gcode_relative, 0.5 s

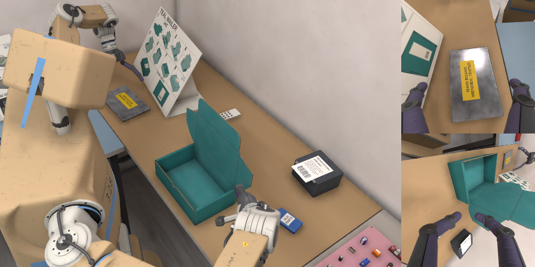R 435 -134 172, 11 74 -66, -5 67 74, 24, tips 0 -21 146, 0 20 147. L 208 596 77, 17 -53 -83, -95 -31 0, 126, tips 0 85 140, 0 -85 140. Base. Camera 138 -711 1019, 22 70 -68, 96 -27 3

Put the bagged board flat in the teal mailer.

T1 G91 G1 X-0.4 Y-0.2 Z0.1 A0.0 B0.0 C0.0 S24.2
T2 G91 G1 X-11.6 Y-8.6 Z1.2 A0.5 B0.1 C4.7 S126.1
T2 M100 (thumb) 0.0 1.2 -1.0
T2 M100 (index) 0.0 -1.9 -0.9
